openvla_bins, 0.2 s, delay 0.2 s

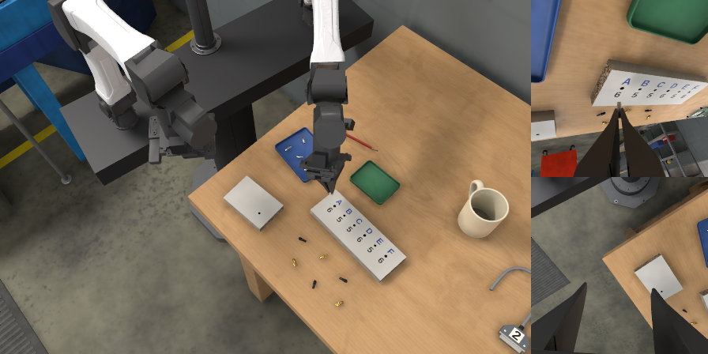R -159 -83 997, 6 48 88, 100 -10 -1, 75. L 147 25 1076, 2 92 39, 91 15 -40, 4. Camera 1024, -6 -49 -87

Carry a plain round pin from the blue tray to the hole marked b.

128 128 128 128 128 128 255 135 133 122 116 109 128 0
